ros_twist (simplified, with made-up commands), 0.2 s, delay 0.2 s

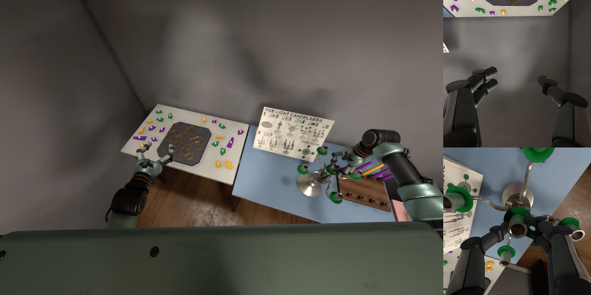R 413 -560 1028, 1 1 -100, -98 -18 -1, 20, tips 0 -20 145, 12 18 146, -12 16 146. L 451 243 1176, 96 -8 -25, 13 98 17, 68, tips 0 43 146, 12 -41 147, -12 -42 147. Base. Camera 121 -2 1683, 54 -1 -84, -2 -100 0

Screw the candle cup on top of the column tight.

right_twist: {linear: {x: 0.000, y: 0.000, z: 0.000}, angular: {x: 0.00, y: 0.00, z: 0.00}}
right_gripper: {position: 0.005}
right_thumb: {thumb_x: 0.000, thumb_y: -0.007, thumb_z: 0.003}
right_index: {index_x: 0.000, index_y: 0.005, index_z: 0.001}
right_middle: {middle_x: 0.000, middle_y: 0.000, middle_z: 0.000}
left_twist: {linear: {x: 0.000, y: 0.000, z: 0.000}, angular: {x: 0.00, y: 0.00, z: 0.00}}
left_gripper: {position: 0.068}
left_thumb: {thumb_x: 0.000, thumb_y: 0.000, thumb_z: 0.000}
left_index: {index_x: 0.000, index_y: 0.000, index_z: 0.000}
left_middle: {middle_x: 0.000, middle_y: 0.000, middle_z: 0.000}
cmd_vel: {linear: {x: 0.000, y: 0.000}, angular: {z: 0.00}}
